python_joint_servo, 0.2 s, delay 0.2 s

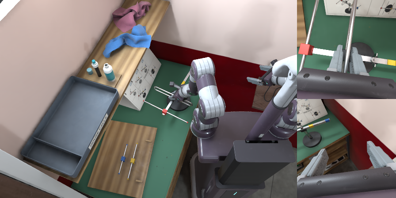R joints 14 -19 31 144 108 44 21, 356 -114 335, 64 51 -57, 67 -73 10, 94. L joints 12 -9 62 118 59 -30 167, 317 344 178, 29 51 -81, 87 -50 0, 21. Torso joints 775. Base. Camera -467 349 1475, 51 9 -86, 3 -100 -9
right.servo_j([0.250, -0.330, 0.543, 2.508, 1.890, 0.760, 0.374])
right.gripper.move(0.094)
left.servo_j([0.216, -0.163, 1.090, 2.064, 1.026, -0.530, 2.916])
left.gripper.move(0.021)
torso.move(0.775)
base.move(0.000, 0.000, 0.000)

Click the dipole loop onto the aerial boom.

left.servo_j([0.213, -0.153, 1.128, 2.034, 1.003, -0.540, 2.946])
left.gripper.move(0.000)
